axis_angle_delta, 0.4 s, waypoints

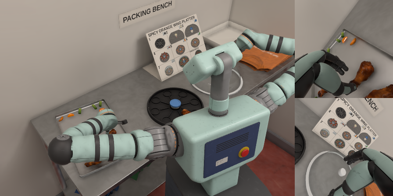R 423 -332 242, 0 0 -100, 100 0 0, 81, tips 13 -10 103, 18 89 104, 3 90 105. L 407 335 53, 2 0 -100, -100 -6 -2, 30, tips 13 -18 105, 18 -61 105, 3 -61 105. Base. Camera -468 505 1024, 68 -31 -66, -42 -91 -1

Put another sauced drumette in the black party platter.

right position: 0.1 0.0 -0.1
left position: 0.0 0.0 -3.1; gripper: 3.0; thumb: 0.0 -0.2 0.0; index: 0.0 0.1 0.0; middle: 0.0 0.2 0.0
